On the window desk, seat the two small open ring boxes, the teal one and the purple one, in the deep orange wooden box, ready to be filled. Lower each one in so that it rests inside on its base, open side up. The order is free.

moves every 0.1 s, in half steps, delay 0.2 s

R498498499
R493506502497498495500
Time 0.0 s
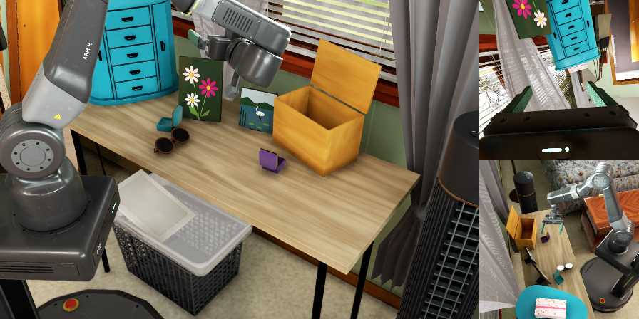C536 R482623542454507589413476457110e451547471

R487518507490496487500
R476536514482492475500
R467554519473488463487
R460564524469484455500
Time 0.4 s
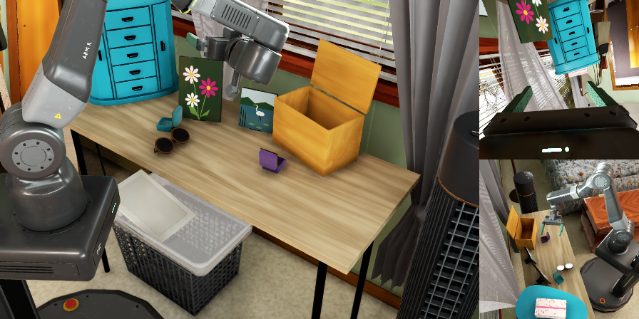C536 R481626543453514587412480456110e450546471

R459568526468482451488
R460568524468480451500
R461566523466478452487
R464562522466476452500
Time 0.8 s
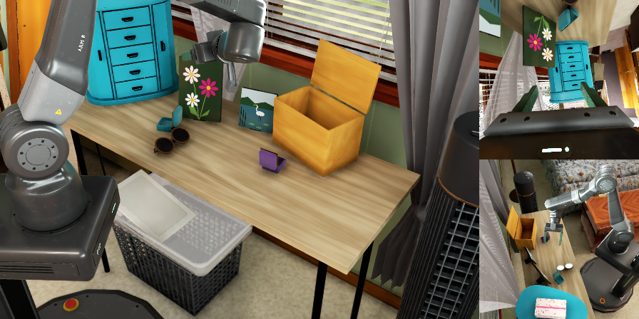C536 R473640549453548574415498448085e442543476

R464562522468474454500
R465560521468472454500
R465558521469472455500
R464556522469472455500
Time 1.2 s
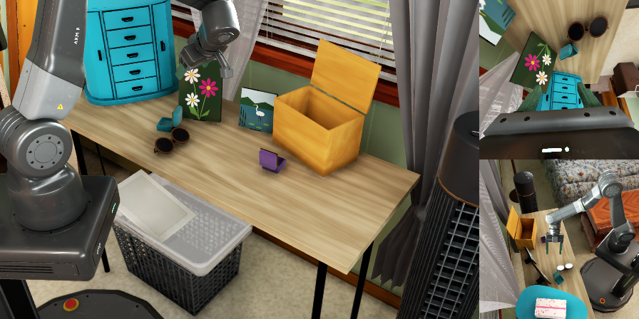C536 R465654554464578551428511431072e433542484

R465556521468470457500
R467554522468470457500
R470552522467470458500
R472554519469468459500
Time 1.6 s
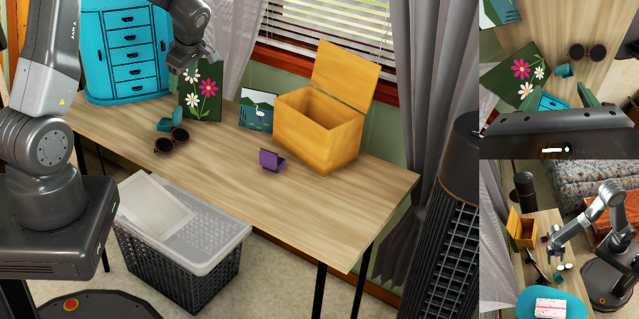C536 R458667559484596524449513415072e424543495

R477558515467468461500
R486550512475476470500
R493538505487488482500
R498522499495496493500
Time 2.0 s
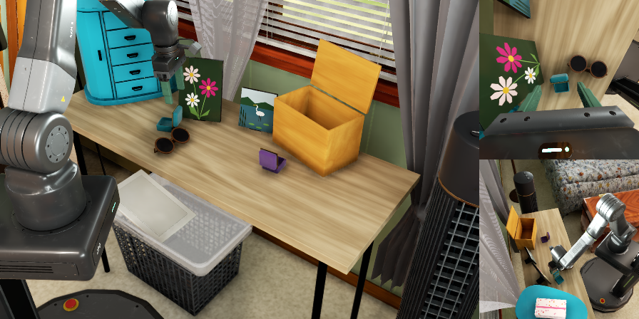C536 R452679563510599499473502404072e416550509

R500508497
hold
hold
hold
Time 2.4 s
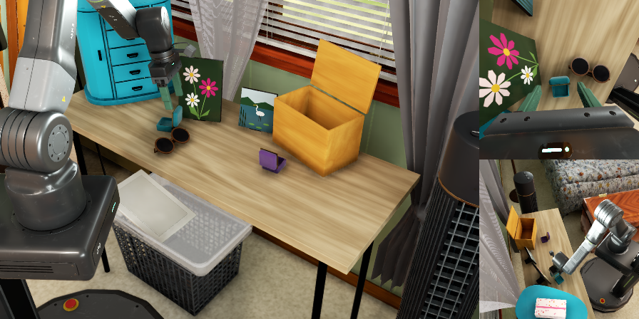C536 R452683564515599496476500403072e414553515

R501500498
hold
R501500496
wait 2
R501500498
R503508497
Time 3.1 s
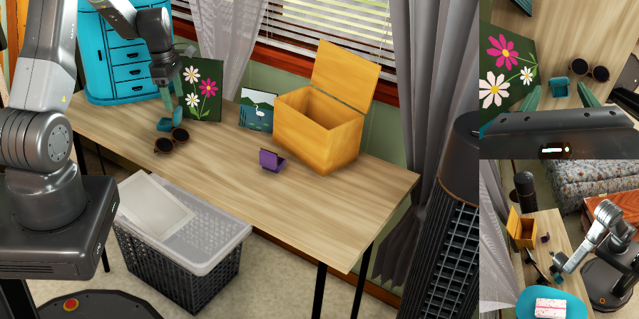C536 R452683564515599496476500403072e414553515

R505520497500498500500
R505532497
R507538498
R505532497
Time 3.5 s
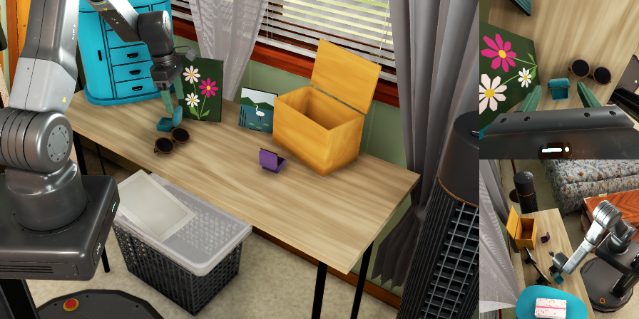C536 R453686563515599496477500403072e415555517

R504522498
R503510497
R501502498
hold
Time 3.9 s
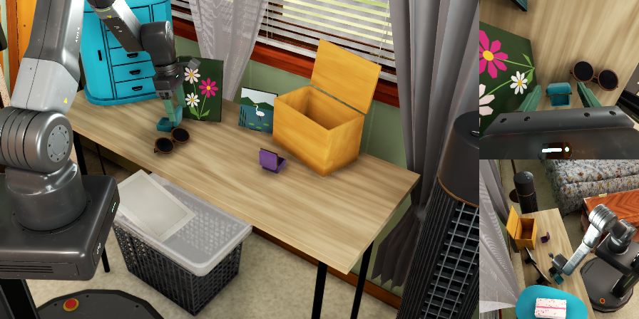C536 R454693563515599496477499403072e417558521

R498498499501500498474
hold
hold
hold
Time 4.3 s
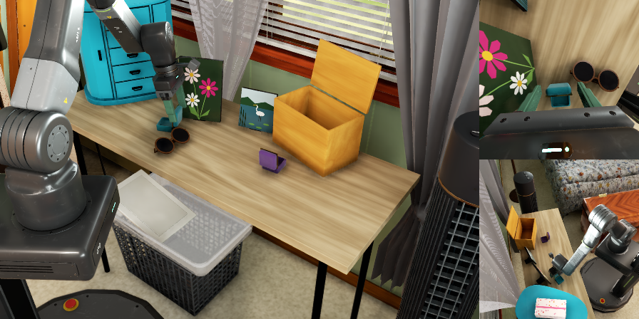C536 R453693563515599496477500403072e417559521

hold
hold
R501498498500500500495
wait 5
R498498499
hold
hold
hold
R500488497
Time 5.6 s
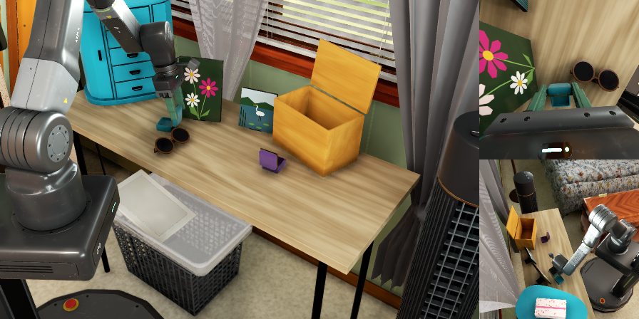C536 R453692563516599496477500403049e417558521

R501472498500498500500
R504448498500492503500
R510426498500486503500
R524412496500482503500
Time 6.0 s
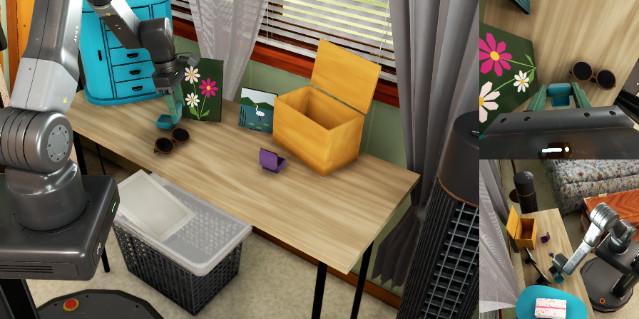C536 R454688563515599496478500402049e416557519

R539410496499480502500
R558414495497478503500
R569422494497478503500
R580434493500478503500
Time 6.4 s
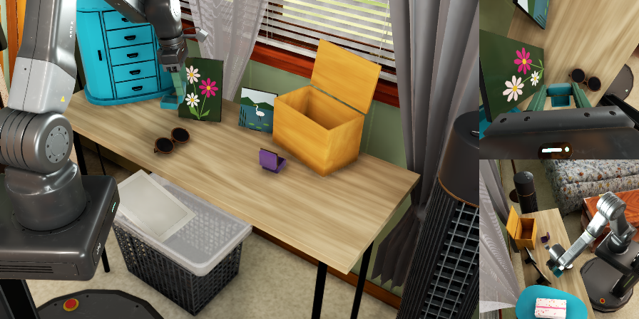C536 R460670563514599498492499400049e416549508

R586442492502478501500
R592448491500478500500
R594454491500480500500
R597462488500480500500
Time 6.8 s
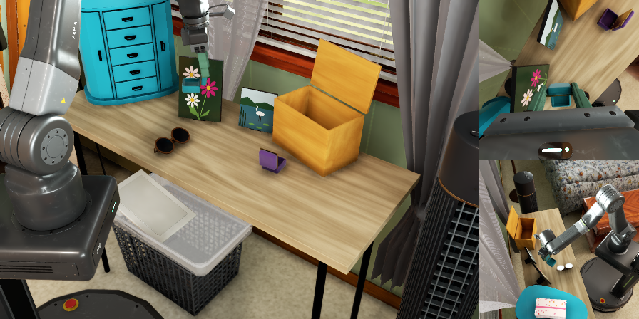C536 R477656561512599501509500400049e422546501

R598466484501478498500
R599470482501478498500
R599474479501478498500
R600480478501478498500
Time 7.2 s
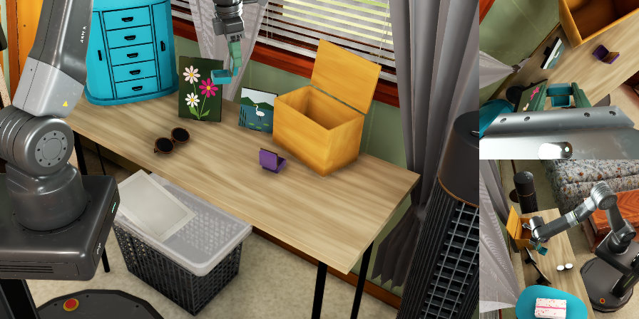C536 R498648559511599503524500403049e431548500

R600486475501478498500
R599492472501478498500
R599498469503478497500
R599504469501478496500
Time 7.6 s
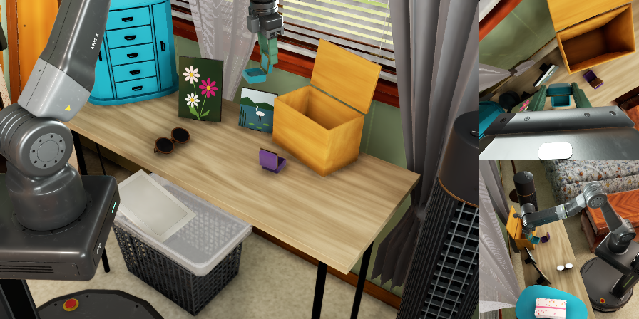C536 R520645554511599506540501408049e442553500

R596510470501478496500
R585520474501482496500
R570528477501484496500
R543528485
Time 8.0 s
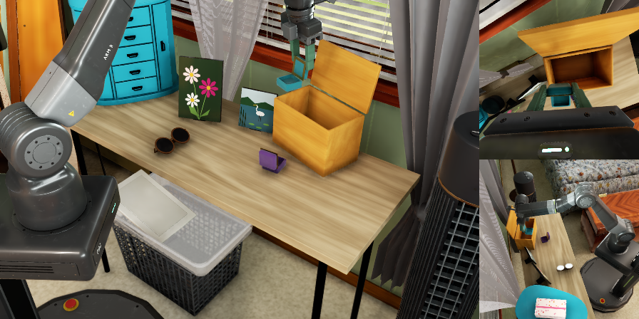C536 R542647548512599508555500416049e455561500

R518522491501496498500
R503510497
hold
hold
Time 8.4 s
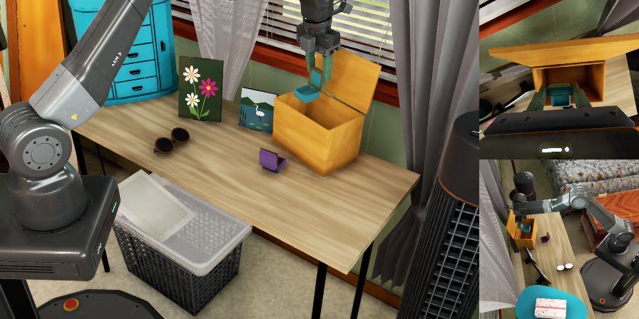C536 R550652545513599509560500420049e463567500

hold
hold
hold
R496498499
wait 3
R497510497
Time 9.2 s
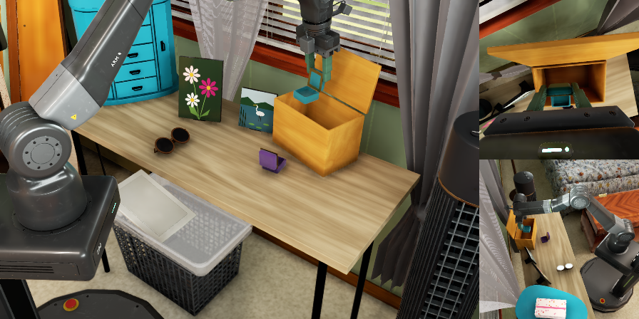C536 R550653546513599509560500420049e463567500

R498526499
R497550500500498500500
R497570500
R498584499
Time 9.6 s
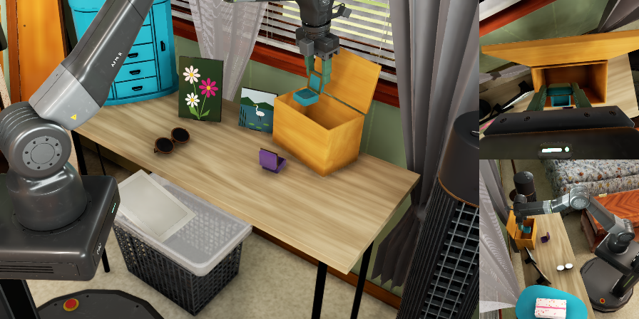C536 R550655546513599510560500420049e463568501

R497588497
R497588497
R497582497
R498566499
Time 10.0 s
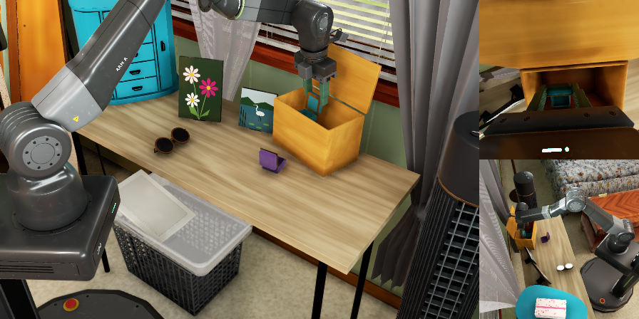C536 R550673546512599509560500420049e467574504

R498544499
R497528497
R497520497500500500512
hold
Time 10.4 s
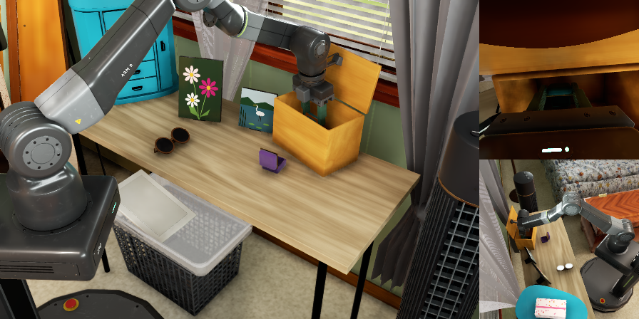C536 R549688546512599509560500420049e471580506

hold
R498498499
hold
hold
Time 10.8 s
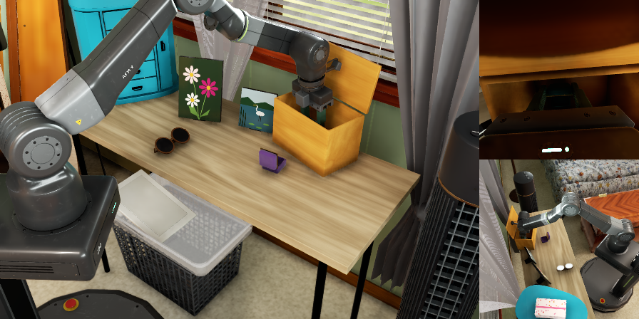C536 R549691546512599509560500420049e472582507

hold
hold
R500486497
R500470497
R498446499
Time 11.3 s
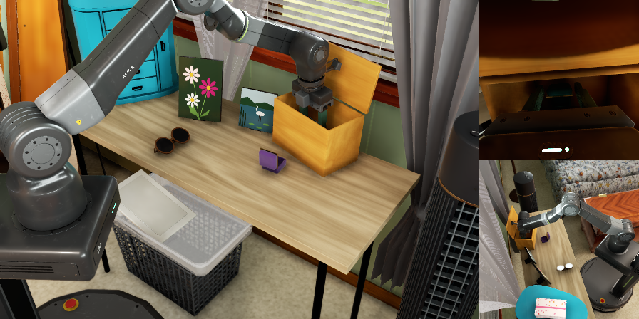C536 R549691546512599509560500420061e472582507

R497428497
R492418491
R485418477
R471428453496494502500
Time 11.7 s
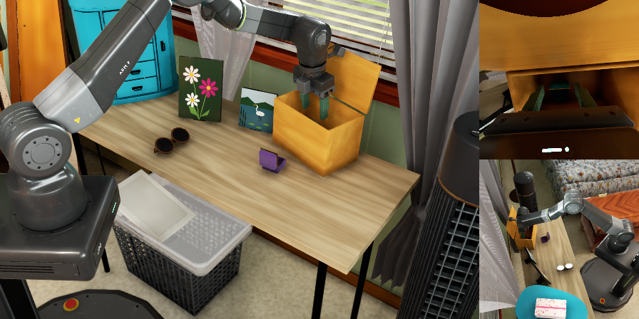C536 R549678546513599509560500420061e469577505

R457442432495486503500
R444462419493482505500
R436480417492480507503
R432504422492478507500
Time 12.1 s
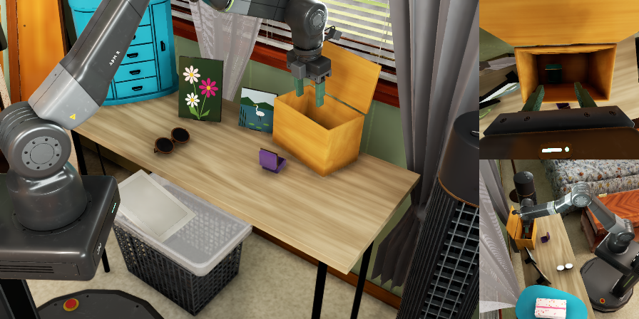C536 R542665535511599508565499424061e462565498

R430524428492478507507
R429544435492478507500
R433556443494480508510
R444564455495482506500
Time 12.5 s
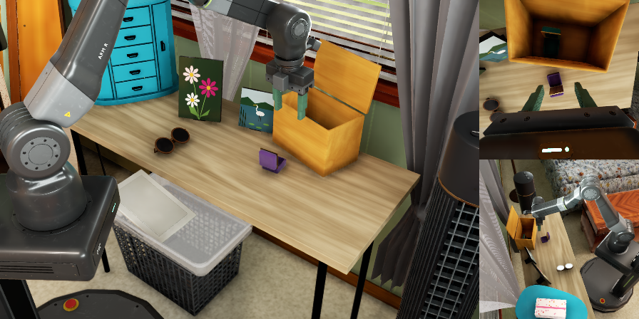C536 R528667519505600504577498436066e455555489

R458564466495484506500
R475550480496490505500
R489532491499496502500
R497514497
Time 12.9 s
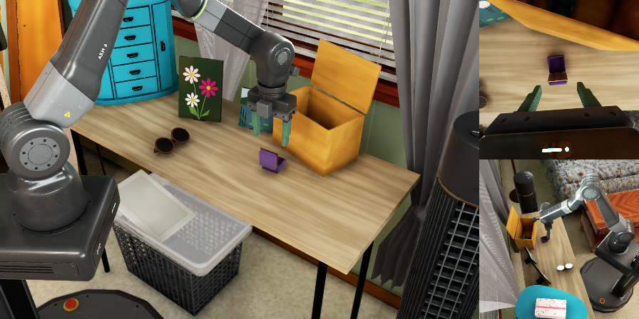C536 R517681510500600500584500446071e455555489

hold
R498498499
hold
R498500499
R497508500
R494518501
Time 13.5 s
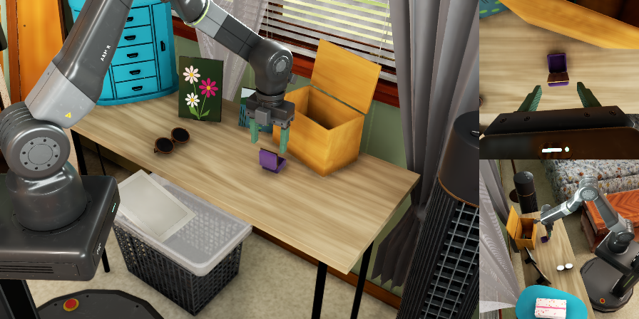C536 R517684510500600500585500447071e457557490

R496532499
R496540499
R498534499
R498522499
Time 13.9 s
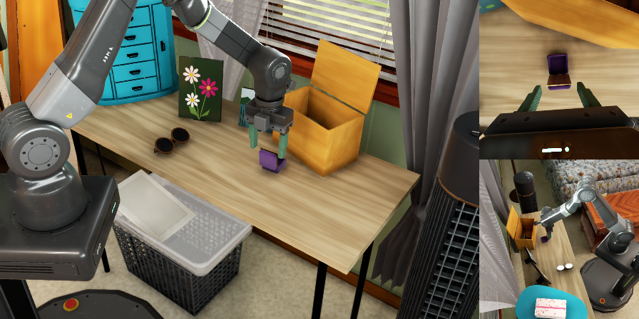C536 R516689510500600500585500447071e459559491

R498508499
hold
hold
R498498499500500500474
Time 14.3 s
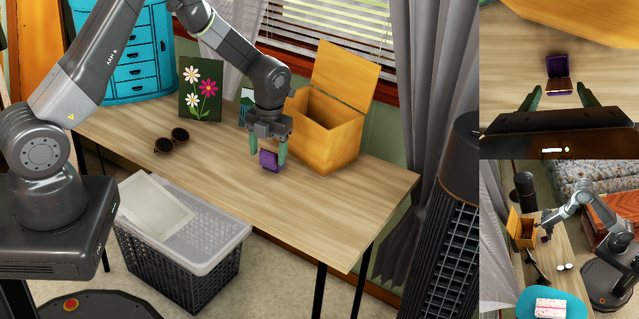C536 R516693510500600500585500447071e462562493

hold
hold
hold
hold
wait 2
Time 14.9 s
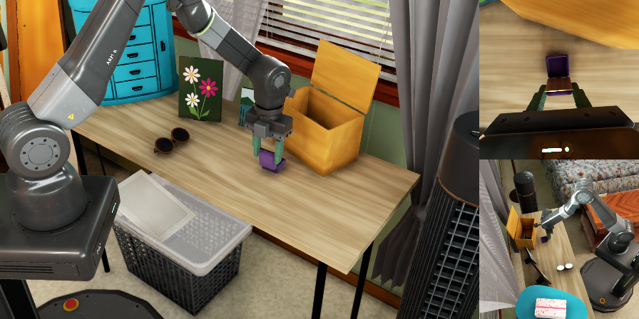C536 R516693510500600500585500447049e462562493

R498498499500500500494
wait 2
R497486497
R497470497
R498442499501506498500
R501420498500510500500
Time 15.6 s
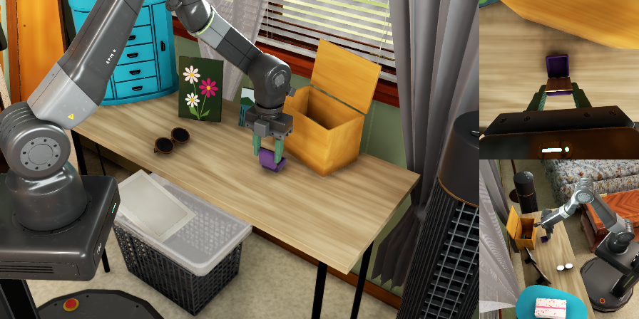C536 R516692510500600500585500447049e461561493

R503402500500514500500
R503394503500516500500
R508390506500516500500
R515394510500514500500
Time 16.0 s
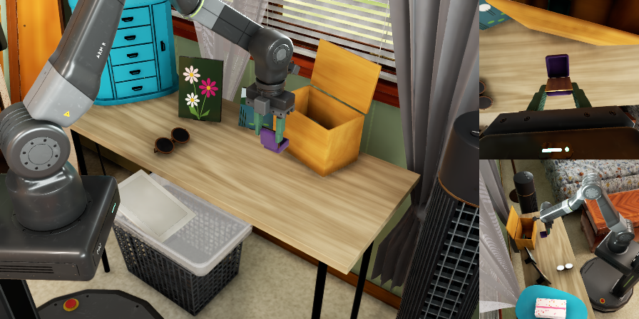C536 R517674511500600500580500440049e454554488

R526408516500514500500
R537430524500514500500
R555462534500512500500
R569488542500512500500
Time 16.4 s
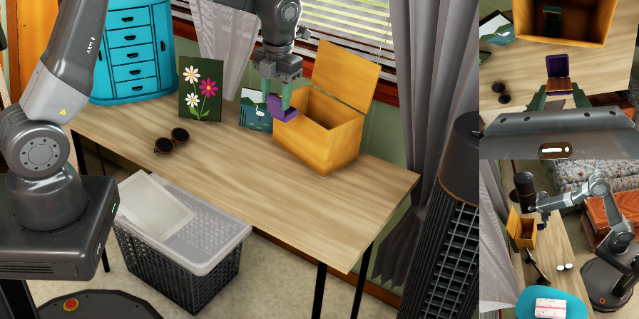C536 R521653514500600500573500432049e447548484

R583496546500514500500
R590492544501516498500
R584498536501514498500
R569508530501512498500
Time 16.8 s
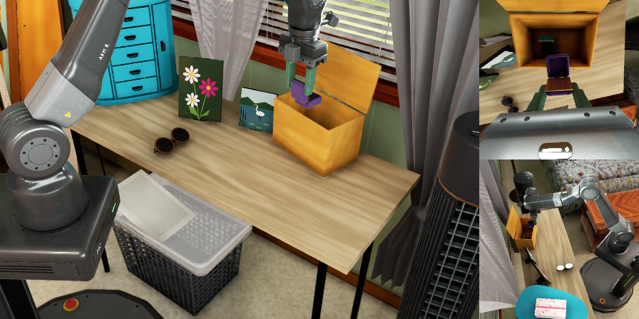C536 R537650523500600499566500425049e456556489

R542518518
R518522507
R503512500
R498502499
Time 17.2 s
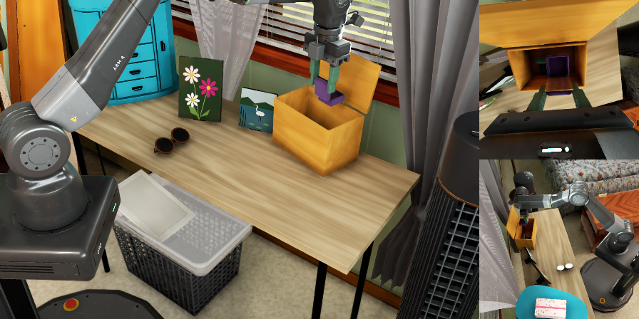C536 R550653529500600500560500420049e467568495

R497498497500502500500
hold
R498498499
R498500499
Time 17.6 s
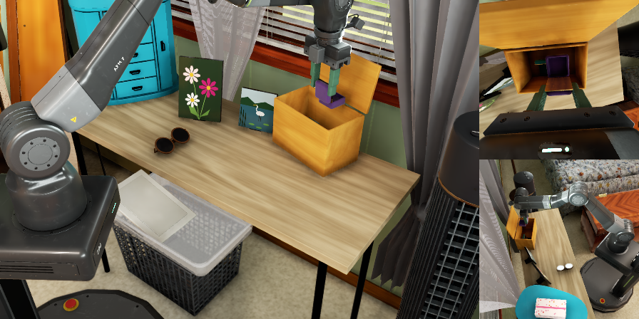C536 R550654529500600500560500420049e468569495

R498510499
R498524499
R498548499
R498572499
R497586497
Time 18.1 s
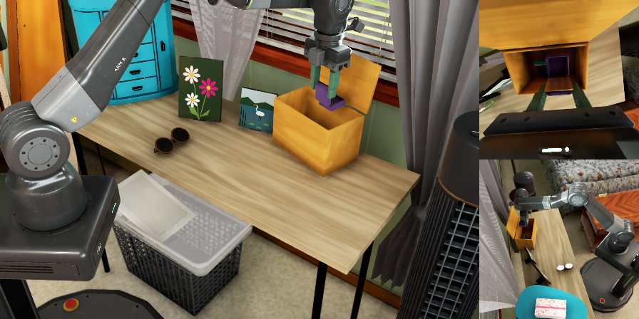C536 R551657529500600500560500420049e468570496

R497588497
R498586499
R498582499
R498564499
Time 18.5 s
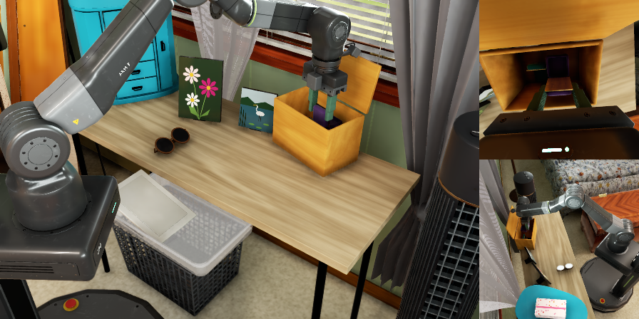C536 R550674529500600500560500420049e472576498

R498546499
R497530497
R497518497500500500512
R498508499
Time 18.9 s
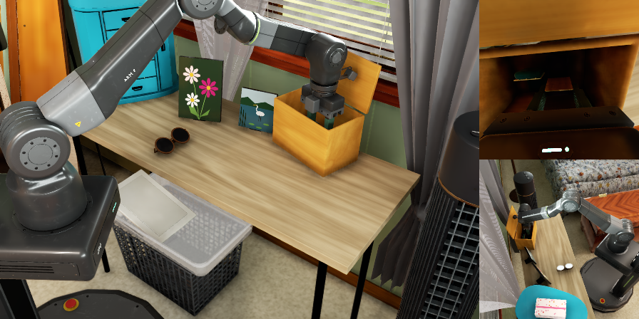C536 R551689529500600500560500420049e476582501

hold
hold
hold
hold
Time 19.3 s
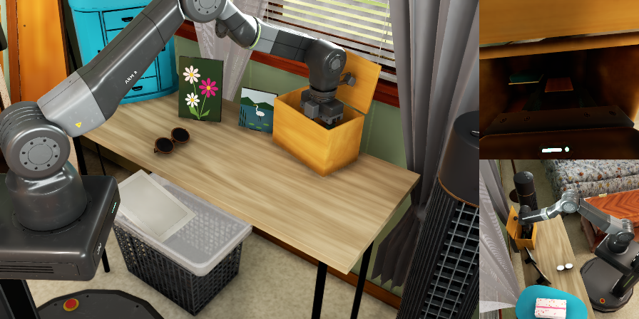C536 R550692529500600500560500420061e477584501

R498484499
R498468499
R497440497
R497418497500500500540
R498398499501500498540
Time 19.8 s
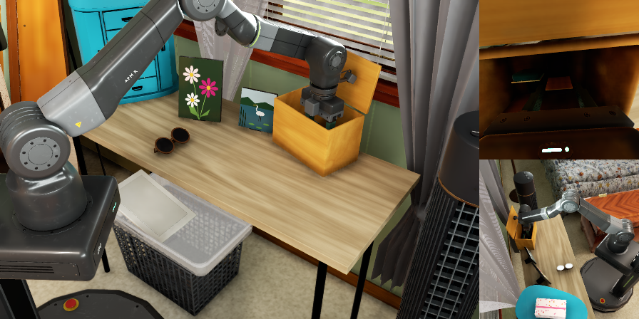C536 R551689529500600500560500420061e476582501

R498390499500500500540
R498386499500500500540
R498390499500500500530
R498396499
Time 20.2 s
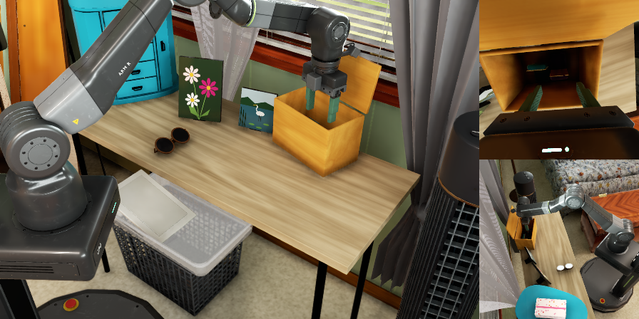C536 R550669529500600500560500420080e471573497

R498408499
R498432499
R497458497
R497482497
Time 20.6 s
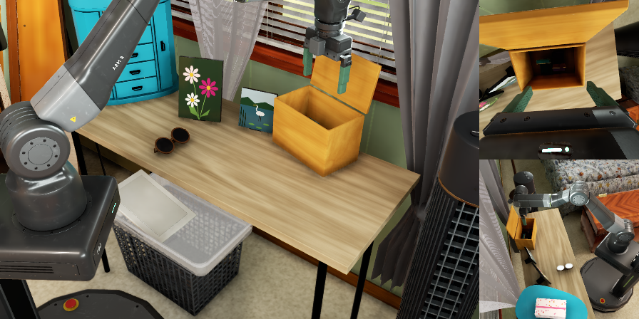C536 R550647529500600500560500420110e466567495

hold
R498498499
hold
hold
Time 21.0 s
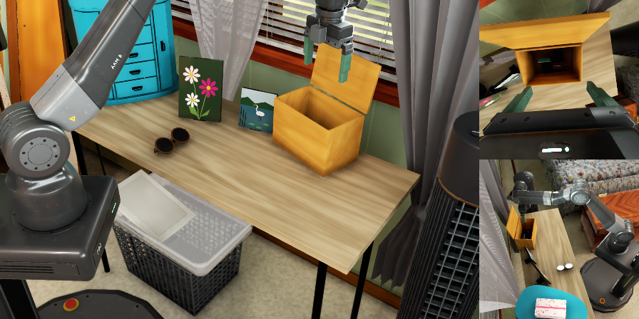C536 R550642529500600500560500420110e466566494

hold
hold
hold
hold
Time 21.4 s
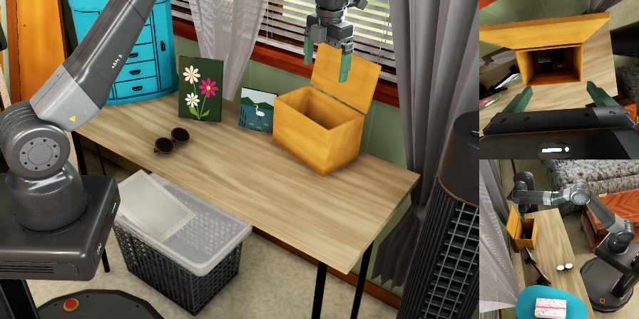C536 R550642529500600500560500420110e466566494

hold
hold
hold
hold
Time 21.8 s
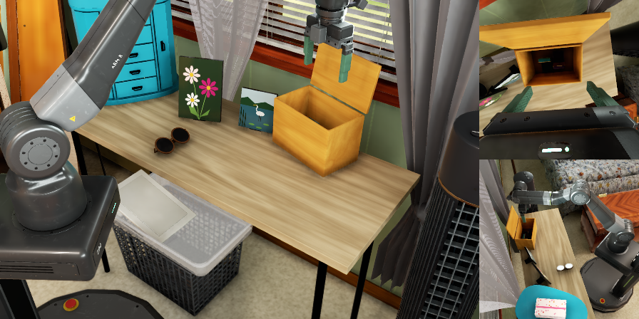C536 R550642529500600500560500420110e466566494

done
